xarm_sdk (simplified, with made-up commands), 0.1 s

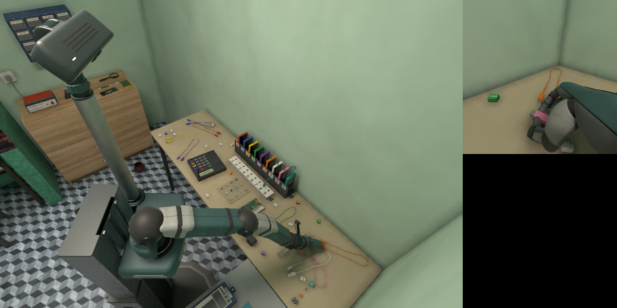R 768 194 -3, 28 55 -78, 89 -46 0, 4, tips 20 33 107, 18 59 107, 7 45 63. Base. Camera 313 -366 1249, 1 69 -73, 100 0 1
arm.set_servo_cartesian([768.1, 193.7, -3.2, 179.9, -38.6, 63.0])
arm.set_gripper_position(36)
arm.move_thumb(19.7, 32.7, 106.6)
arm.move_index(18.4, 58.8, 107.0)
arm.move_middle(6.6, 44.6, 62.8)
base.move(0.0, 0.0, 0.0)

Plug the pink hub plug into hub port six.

arm.set_servo_cartesian([767.6, 190.9, 0.5, 179.9, -43.4, 60.0])
arm.set_gripper_position(0)
arm.move_thumb(19.4, 49.2, 96.9)
arm.move_index(22.0, 43.8, 97.9)
base.move(0.1, 0.0, 0.0)
